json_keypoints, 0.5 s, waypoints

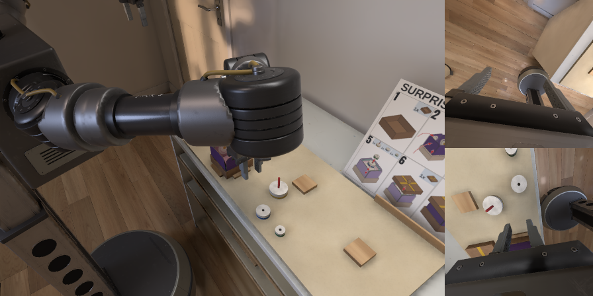R 402 -409 109, 0 0 -100, -98 18 0, 32. L 564 386 297, 0 0 -100, 0 -100 0, 110. Camera 27 -799 693, 44 59 -67, 74 -66 -10
{"right": {"points": [401.8, -409.8, 229.3, 427.2, -414.2, 109.3, 376.5, -404.6, 109.3]}, "left": {"points": [564.2, 386.5, 416.5, 564.3, 321.4, 296.5, 564.3, 451.4, 296.5]}}

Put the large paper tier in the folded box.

{"right": {"points": [417.6, -423.8, 190.0, 443.1, -428.3, 70.1, 392.3, -418.7, 70.0]}, "left": {"points": [564.3, 386.4, 416.4, 564.4, 321.4, 296.4, 564.4, 451.4, 296.4]}}
